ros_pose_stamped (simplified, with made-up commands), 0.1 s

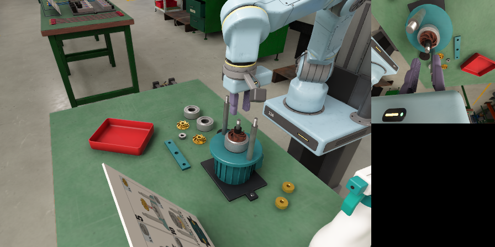R 590 223 1048, -1 0 -100, 100 0 -1, 25. Camera 901 626 1364, -33 -74 -58, -90 43 -2
pose: {position: {x: 0.5898, y: 0.2232, z: 1.0476}, orientation: {x: -0.706, y: -0.708, z: 0.002, w: 0.004}}
gripper: {position: 0.0250}

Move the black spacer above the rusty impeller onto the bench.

pose: {position: {x: 0.5888, y: 0.2242, z: 1.0345}, orientation: {x: -0.705, y: -0.709, z: 0.000, w: 0.004}}
